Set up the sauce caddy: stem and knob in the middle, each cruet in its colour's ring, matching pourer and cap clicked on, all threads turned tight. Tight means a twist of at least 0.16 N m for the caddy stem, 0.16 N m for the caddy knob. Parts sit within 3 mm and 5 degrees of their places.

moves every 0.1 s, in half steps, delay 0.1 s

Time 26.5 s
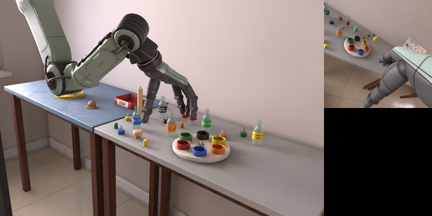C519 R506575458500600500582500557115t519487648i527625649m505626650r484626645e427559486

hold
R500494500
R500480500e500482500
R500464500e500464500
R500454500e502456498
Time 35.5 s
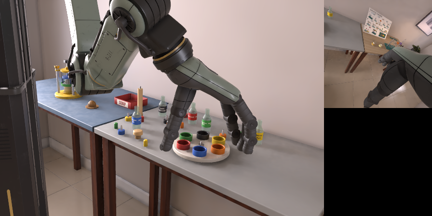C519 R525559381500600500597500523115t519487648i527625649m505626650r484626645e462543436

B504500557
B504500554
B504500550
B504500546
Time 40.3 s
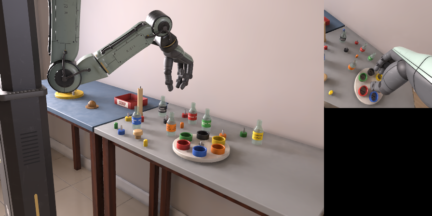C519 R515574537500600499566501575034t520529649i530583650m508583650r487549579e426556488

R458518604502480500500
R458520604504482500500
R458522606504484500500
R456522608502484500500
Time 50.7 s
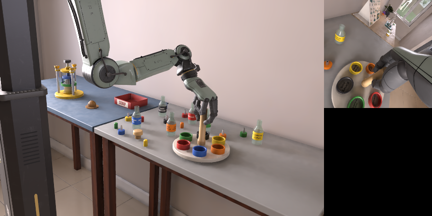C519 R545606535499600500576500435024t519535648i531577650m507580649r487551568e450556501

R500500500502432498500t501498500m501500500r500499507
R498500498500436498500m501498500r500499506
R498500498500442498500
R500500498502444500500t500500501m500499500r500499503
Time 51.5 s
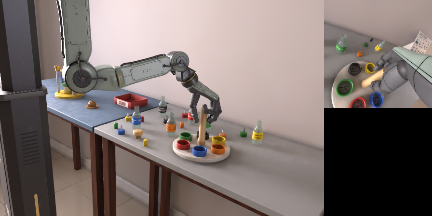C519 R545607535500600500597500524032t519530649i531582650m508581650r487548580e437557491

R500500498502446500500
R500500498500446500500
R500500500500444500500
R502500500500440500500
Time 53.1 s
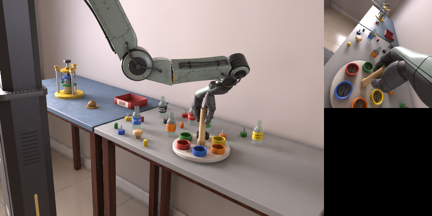C519 R545607534500600501446500584018t520538648i530576650m508574649r487548578e481547498

R496500504500576500500t504526491i498486496r500500497
R496500504500580500500t504525491i498487496r500500497
R496502504500582500500t505524492i498488496r500501497
R498502504500582500500t505522493i499490497m500493497r500501497
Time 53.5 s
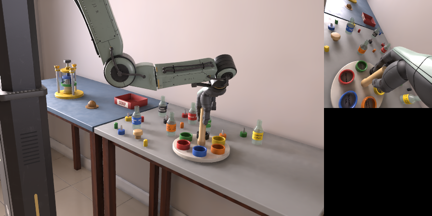C519 R545607534500600500495500600016t518538648i530574650m507573649r487548573e467553495

R498502504500580500500t505521494i499491497r500501497
R497502506500576498500t505519494m500494498r500501497
R497502506500570498500t505518494i498492497m500495498
R497502506500564498500t505518495i498493498r500501498
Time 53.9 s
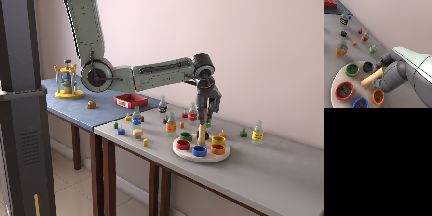C519 R545607534499600500552501585016t517538648i531574649m508573649r487550569e449557493

R497502506500560498500t506517495m500496498r500502499
R497502506500558498500t506518495m500495498
R500502504502556500500
R500500504502554500500
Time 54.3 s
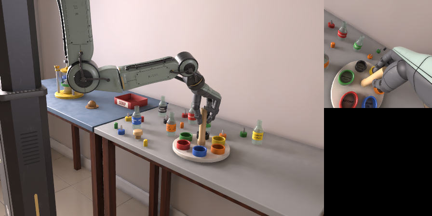C519 R545607534500600499585501553017t517538648i530574650m508573649r487552568e439557492

R499502506500554498500
R499502506498556498500
R499500506500556498500
R501502506500556500500
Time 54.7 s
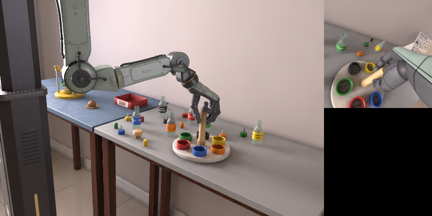C519 R544607534500600500599500515016t518539648i530575650m508573649r487552568e437557491

R501502506500558500500
R501502506500562500500t507517495i499491497
R501502506500564500500
R503502506500570500500
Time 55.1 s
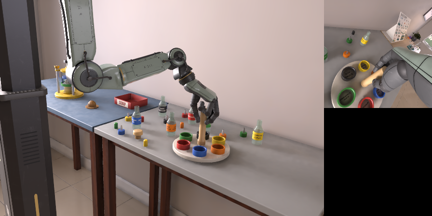C519 R544607534499600500596501471016t518539648i531575650m508573649r487552568e441557494

R504502504500574500500
R504502504498578500500
R504502504498578500500t505514496i498492497m500495498
R506500505498572500500t502505499i499497499m500498499
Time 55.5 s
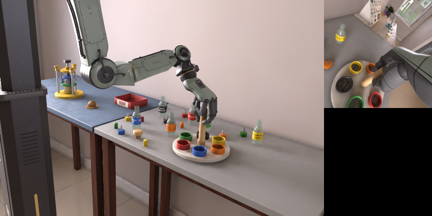C519 R544607534499600500566501425016t518539648i531575650m508573649r487552568e453556503

R506500505500562500500t500499500i500500501m500501500
R504500502500540500500i501500500
Rt500499500i500501500
Rt500499500m500500499
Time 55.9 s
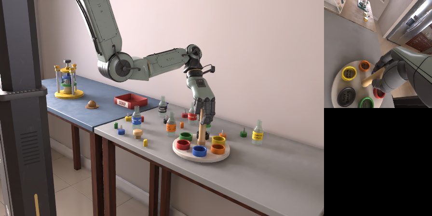C519 R545607535499600500528500404020t518537648i531576650m508576649r487552568e464552511

Rt500498500i500503500m500502500
Rt501494500i500505500m500505500r500499503
Rm500507501r500497507
Rm501505501r500497508
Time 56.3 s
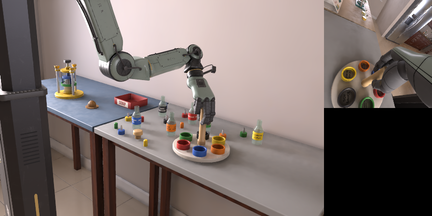C519 R545607535499600500527500404025t518534648i531579650m508578649r487552568e464552511

R502500502m501501500r500498507
Rm500499500r500499505
Rm500499500r500500503
Rr500500502
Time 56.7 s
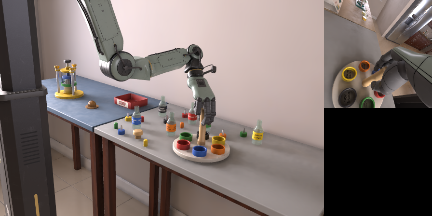C519 R545607535499600500527500404032t519531648i531582650m508582649r487548578e464552512

hold
R500500500500490500500
R498498500500466500500
R498498498500442498500
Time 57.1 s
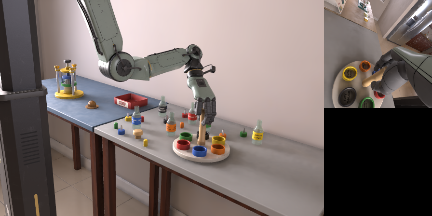C519 R545607535499600500534500406032t519531648i531582650m508582650r487548580e464552511

R498498498500428498500
R498498498500424500500
R498500498500424500500
R500502500502426498500
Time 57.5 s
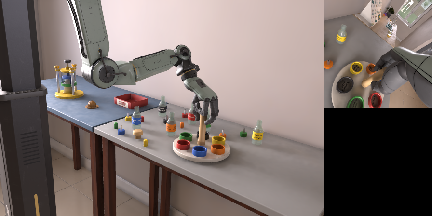C519 R545606535499600499577500437032t519531648i531582650m508582650r487548580e452556502

R500500500502430498500
R498500498500434498500
R498500498500440498500
R500500498502444498500
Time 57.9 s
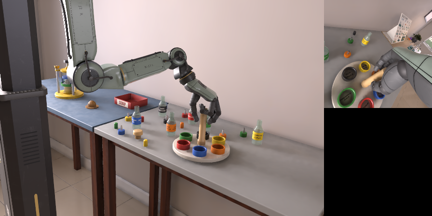C519 R545607535499600499599500484032t519531648i531582650m508582650r487548580e441557494

R500500498502446500500
R500500498502446500500
R500500500502446500500
R500500500500448500500
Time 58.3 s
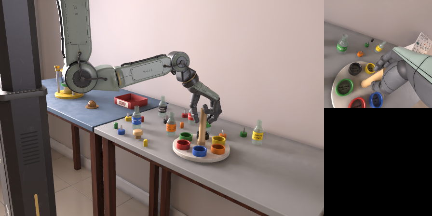C519 R545607535500600500598501521032t519531648i531582650m508582650r487548580e437557492

R500500498500448498500
R500500498500446500500
R500500498500446500500
R502500498500442500500
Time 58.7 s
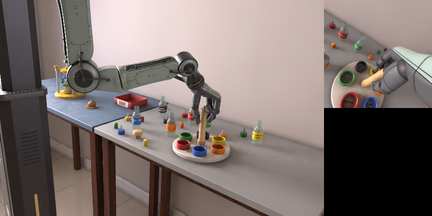C519 R545606535500600500578500563032t519531648i531582650m508582650r487548580e440557492

R500502498500438502500
R502500500500434502500
R502500500500426502500
R502500498500422502500t501503500i500497500m500497500
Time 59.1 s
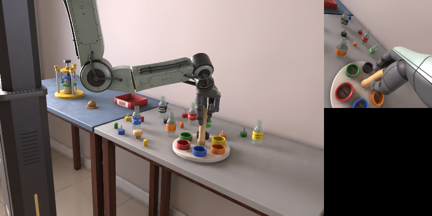C519 R545607535500600500539500592032t519531648i531582650m508582650r487548580e451556494

R502500498500422500500t501504500i500495500m500495500
R502500500500422502500t500504500i500495500
R500500500500420502500t500504500i500495500m500495500
R500500500500424502500t500501500i500499500m500499500
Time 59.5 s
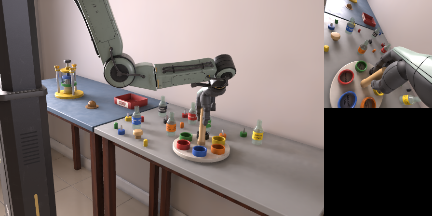C519 R545607534501600500479500598024t519534649i531577650m508577650r487548580e469552495

R502500500498434502500t501509498i499496499m500497499r500500498
Rt502519494i498492497m499493496r500500496
R498498502498516502500t502525491i498488496m499490495
R496500502500554500500t502523492r500500496
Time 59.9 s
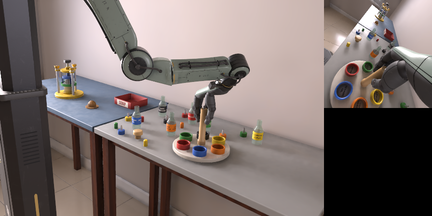C519 R546607534500600500447500585017t520538648i531575650m508573648r487548577e482547498

R496500502500572500500t503524492i498486496m500492498r500500497
R496500504500578500500r500500497
R498502504500580500500r500501497
R498502504500582500500t505524492i498488496r500501497
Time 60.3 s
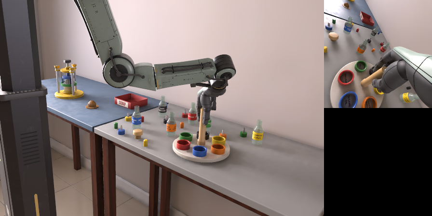C519 R545607534500600500498500600016t518538648i531574650m508571648r487548573e468553495

R496502504500582500500t505522493i498490496m500494498r500501497
R496502504500578500500t505520494m500495498r500501497
R497502506500572500500t505518494i498491497
R497502506500566500500i498492497m500496498r500501498
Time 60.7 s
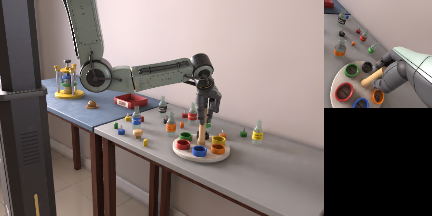C519 R545607534499600500554500584016t517537648i531573649m508571648r487550569e450556494

R497502506500560498500t506518495r499502499
R497502506500558498500t506520494i498491497m500495498
R497502506500556500500t507522493i498490497m500494498r500501500
R497502508500554500500t507523492i498489496
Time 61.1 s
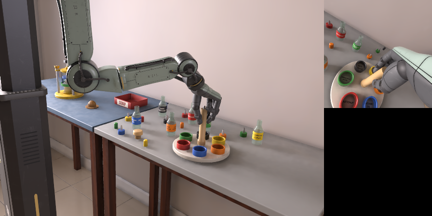C519 R545607534500600500586500551016t517537648i530574649m507572648r486552567e440557492

R499502508500554500500
R499502506500554500500
R499502508500554500500
R499502508500556500500
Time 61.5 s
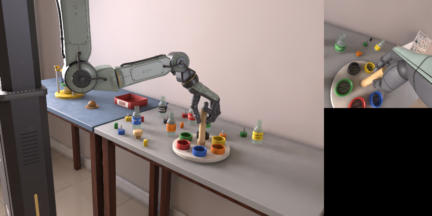C519 R545607534499600500599500513016t517538648i530574649m507572648r486552567e437557491

R501502508500558500500t508523492i498488496m500492497
R501502508500560500500
R501500508500564500500
R503502508500568500500
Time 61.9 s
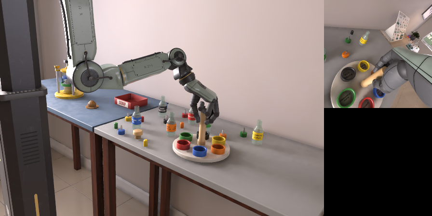C519 R545607534500600500595500469016t517538647i530574649m507572648r486552567e441557494

R503502508500572500500
R503502508500576500500
R505502507500580500500t507521493m500493497
R505500507500576500500t504510498i499494499m500496499
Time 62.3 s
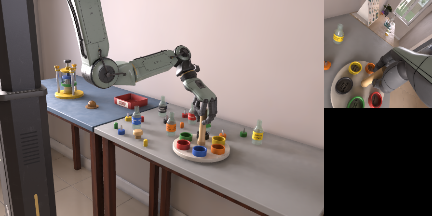C519 R544607534500600500564500423016t518538647i530574649m507572648r486552567e451556502

R505500507500566500500t500499500i500500501m500500501
R505500507500530500500i500501500m500501500
R504498504500480500500t500499500
R502498502500444500500t500499500i500500499m500500499
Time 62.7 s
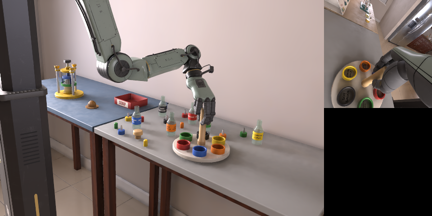C519 R545607535500600500536500407020t517537648i531576650m507575649r486552567e462553510

R500498502500426498500t500498500i500501500
R500498502502422498500t500495500i500505500m500503499r500499501
R500498500502424498500t501495500m501505499r500498506
R500500500500428498500t502496501m501505500r500497508
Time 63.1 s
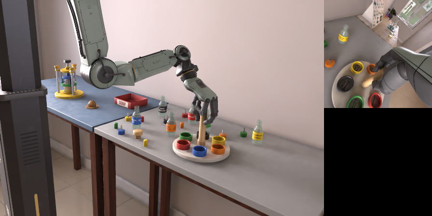C519 R545607535499600500579501439026t517533648i530579650m507578649r486551568e451556501

R498500500500432498500m501503501r500498508
R498500498500436498500r500499506
R498500498502440498500
R500500498502444500500r500500502
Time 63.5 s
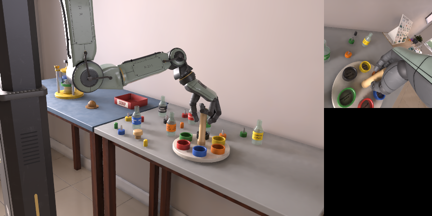C519 R545607535500600500599500487032t519530649i530581650m508582649r487549578e441557493

R500500498500446500500r500500501
R500502498500448500500
R500502498502448500500
R500500498502448500500
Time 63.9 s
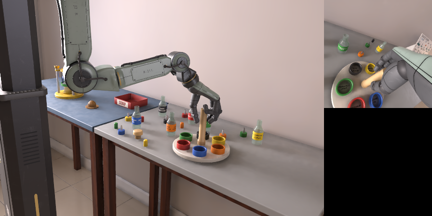C519 R545607535499600500596501528032t519530649i530581650m508582649r487549579e437557492

R500500498500446498500
R500500498500446500500
R500500500500444500500
R500500500500440500500i500501500
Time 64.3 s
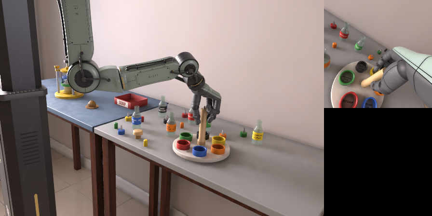C519 R545607535500600500577500564032t519530649i530581650m508582649r487549579e440557492

R500500498500438502500
R502500498500432502500
R502500498500426500500t500501500
R502500500500422500500t500504500i500496500m500497500
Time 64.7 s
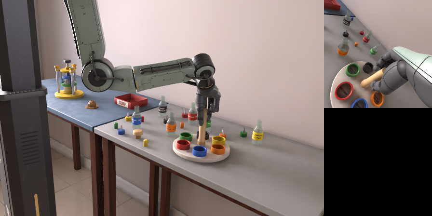C519 R545607534500600500536500593033t519530649i530582650m508582649r487549579e452556494

R500500500500420502500t500505500m500496500
R500500500498422502500t500505500i500496500m500496500
R502500500498422502500t500499500i500496500m500496500
R502500500500426502500t500499500i500496500m500496500
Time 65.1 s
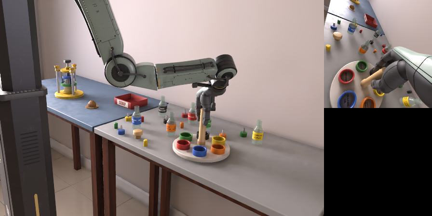C519 R545607534501600500476500597024t519534649i530578650m508578649r487549579e469552495

R500500500498436502500t500501500i500499500m500499500
R500500500498458502500t501511498i500497499m500497499r500500499
Rt502521494i499492497m499493497r500500496
Rt503527491i498488496m499490496
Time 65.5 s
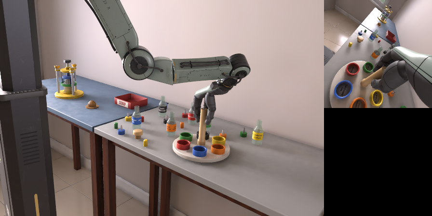C519 R545607534500600501440500580019t520536649i531575650m508574649r487549579e483547499

R498498500500500500500t502524491r500500496
Rt503525491i498488496r500500497
Rr500500497
R498498504498518500500i498487496r500501497
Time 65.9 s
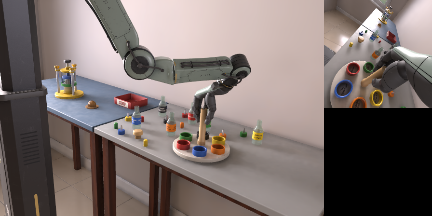C519 R545607534500600501440499580016t519538648i530575649m508572648r487549574e483546499

R498498502498544500500t503524492i498488496r500501497
R496500502500564500500
R496500504500574500500t503522492m500494497r500501497
R498500504500580500500t503521493i498490497
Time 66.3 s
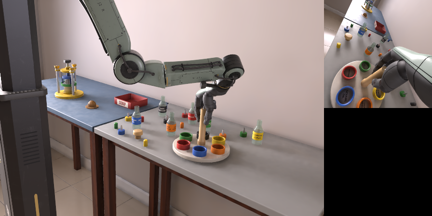C519 R545607534500600500472500596016t519538648i530575649m507572648r487550570e476550497

R498500504500580500500
R496500504500580498500m500495498r500501499
R497502506500582498500
R497502506500576498500
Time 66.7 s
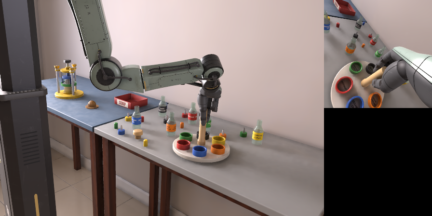C519 R545607534499600500531501595016t518538648i530574649m508572648r486551568e458555494

R497500506500570498500
R497500506500566498500
R500500504500560498500t506521493i499491497
R500500504500556498500
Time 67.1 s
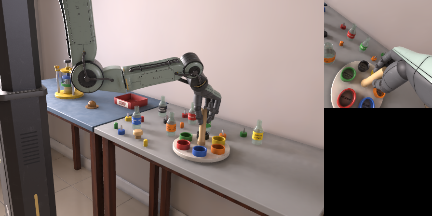C519 R545607534500600500574501567016t516538648i530574649m508573648r486551568e443557493

R499500506500556498500t507521493
R499500506500556500500t507522493
R499500506500554500500
R499500506500554498500
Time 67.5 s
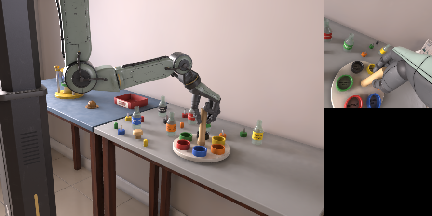C519 R545607534499600500595501531016t517538648i531574649m508573648r486551568e437557492

R501500506500554498500
R501500506500556500500
R501500506500558500500
R501500506500560498500
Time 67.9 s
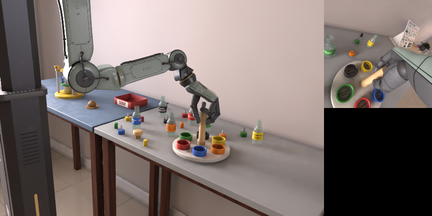C519 R545607534499600500600501495016t517538648i531574649m508573648r486551568e438557492

R503500506500564498500
R503500506500568500500t508521493i498490497m500493497
R503500506500574500500
R505500507500578500500
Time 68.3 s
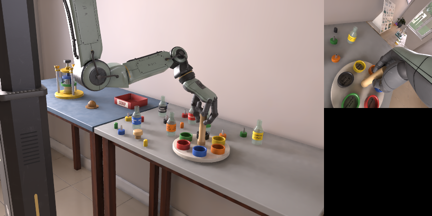C519 R544607534500600500582500443016t518538648i531575649m508573648r486551568e446557497

R505500507500578500500t507519494i498490497m500494498
R505500507500574500500t503508498i499496499m500497499
R506500505500562500500t500499500i501500500m500501500
R506500505500520502500i500501500
